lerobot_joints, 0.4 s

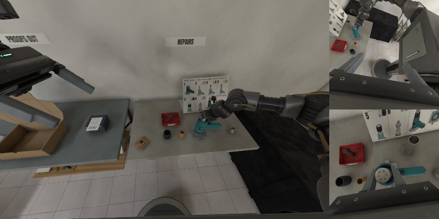R joints 85 44 -104 102 -50 -29 -51, 620 -278 938, 53 9 -85, 17 -99 0, 39. L joints 102 59 -41 132 -66 53 -64, 313 189 1344, -10 -74 -67, -99 1 13, 110. Torso joints 797. Base. Camera 132 -2 1496, 71 -2 -71, -2 -100 0
{"right_j1.pos": 85.4, "right_j2.pos": 44.4, "right_j3.pos": -103.9, "right_j4.pos": 102.2, "right_j5.pos": -49.5, "right_j6.pos": -29.4, "right_j7.pos": -50.5, "right_grip.pos": 36, "left_j1.pos": 102.2, "left_j2.pos": 59.2, "left_j3.pos": -41.0, "left_j4.pos": 132.2, "left_j5.pos": -66.2, "left_j6.pos": 53.4, "left_j7.pos": -63.9, "left_grip.pos": 100, "t1.pos": 797.1, "forward.pos": 0.0, "left.pos": 0.0, "turn_left.pos": 0.0}

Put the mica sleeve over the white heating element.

{"right_j1.pos": 88.0, "right_j2.pos": 44.7, "right_j3.pos": -102.8, "right_j4.pos": 103.8, "right_j5.pos": -53.2, "right_j6.pos": -28.2, "right_j7.pos": -48.0, "right_grip.pos": 36, "left_j1.pos": 102.2, "left_j2.pos": 59.3, "left_j3.pos": -40.9, "left_j4.pos": 132.3, "left_j5.pos": -66.1, "left_j6.pos": 53.4, "left_j7.pos": -63.8, "left_grip.pos": 100, "t1.pos": 797.2, "forward.pos": 0.0, "left.pos": 0.0, "turn_left.pos": 0.0}
